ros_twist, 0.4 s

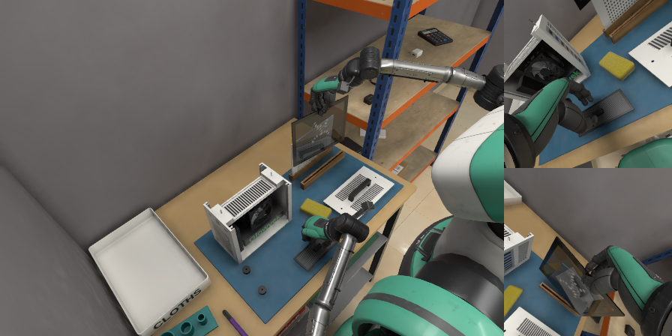R 545 -266 334, 7 3 -100, 99 14 7, 0, tips 17 43 122, 19 57 124, 1 51 124, -12 48 121, -27 53 109. L 357 -38 70, 0 0 -100, -100 4 0, 29, tips 15 -25 124, 24 -69 125, 6 -69 126, -10 -40 66, -21 -39 60. Base. Camera 67 414 957, 54 -43 -72, -69 -71 -10

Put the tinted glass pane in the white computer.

right_twist: {linear: {x: -0.023, y: 0.180, z: 0.139}, angular: {x: 0.04, y: -0.02, z: 0.03}}
right_gripper: {position: 0.000}
right_thumb: {thumb_x: 0.000, thumb_y: 0.000, thumb_z: 0.000}
right_index: {index_x: 0.000, index_y: 0.000, index_z: 0.000}
right_middle: {middle_x: 0.000, middle_y: 0.000, middle_z: 0.000}
right_ring: {ring_x: 0.000, ring_y: -0.008, ring_z: -0.002}
right_little: {little_x: 0.000, little_y: 0.000, little_z: 0.000}
left_twist: {linear: {x: 0.000, y: 0.000, z: 0.000}, angular: {x: 0.00, y: 0.00, z: 0.00}}
left_gripper: {position: 0.029}
left_thumb: {thumb_x: 0.000, thumb_y: 0.000, thumb_z: 0.000}
left_index: {index_x: 0.000, index_y: 0.000, index_z: 0.000}
left_middle: {middle_x: 0.000, middle_y: 0.000, middle_z: 0.000}
left_ring: {ring_x: 0.000, ring_y: 0.000, ring_z: 0.000}
left_little: {little_x: 0.000, little_y: 0.000, little_z: 0.000}
cmd_vel: {linear: {x: 0.000, y: 0.000}, angular: {z: 0.000}}
